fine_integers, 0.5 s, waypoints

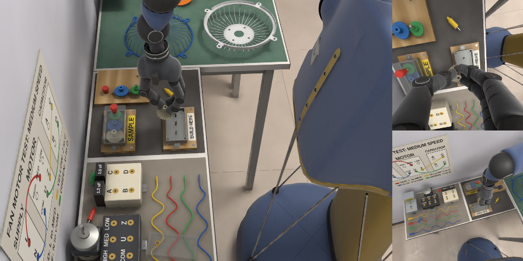R 529 -29 100, -5 0 -100, -99 12 5, 2, tips 0 -12 177, 15 9 177, -15 15 179. Base. Camera 402 841 1093, 3 -62 -79, -100 -5 0
52860,-2915,9981,20571,-23201,-561,174,0,-1223,17680,1517,865,17723,-1517,1537,17872,0,0,0

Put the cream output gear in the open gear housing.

49794,557,7453,21500,-22320,-688,0,0,-851,17533,1517,896,17717,-1517,1036,17716,-1,-3,-4
